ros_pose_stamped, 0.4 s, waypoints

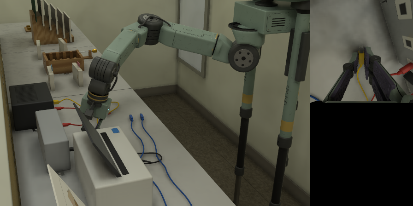R 822 57 26, 19 -17 -97, 84 -48 24, 13. Base. Camera 1047 1262 666, -32 -86 -39, -94 35 1
pose: {position: {x: 0.8221, y: 0.0566, z: 0.0265}, orientation: {x: 0.859, y: 0.496, z: 0.040, w: 0.119}}
gripper: {position: 0.0127}
base: {forward: 0.0000, left: 0.0000, turn_left: 0.000}

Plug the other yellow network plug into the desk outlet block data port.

pose: {position: {x: 0.8221, y: 0.0570, z: 0.0285}, orientation: {x: 0.859, y: 0.496, z: 0.041, w: 0.119}}
gripper: {position: 0.0213}
base: {forward: 0.0003, left: 0.0000, turn_left: 0.000}
